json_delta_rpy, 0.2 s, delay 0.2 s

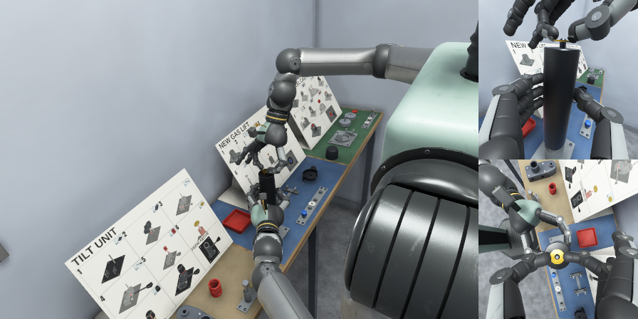R 511 -177 273, 7 42 -90, 99 -16 0, 17, tips 0 -20 129, 23 87 140, 0 15 131, -23 87 140. L 505 -175 196, 51 -86 1, -86 -51 0, 42, tips 0 31 144, 23 -29 146, 0 -29 146, -23 -29 146. Base. Camera 71 464 828, 53 -65 -54, -81 -57 -12

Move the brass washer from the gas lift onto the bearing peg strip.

{"right": {"position": {"x": 0.0, "y": 0.0, "z": 2.1}, "grip": 0.02, "index": {"index_x": 0.0, "index_y": 1.1, "index_z": -1.1}, "ring": {"ring_x": 0.0, "ring_y": 1.1, "ring_z": -1.1}}, "left": {"grip": 0.22}}
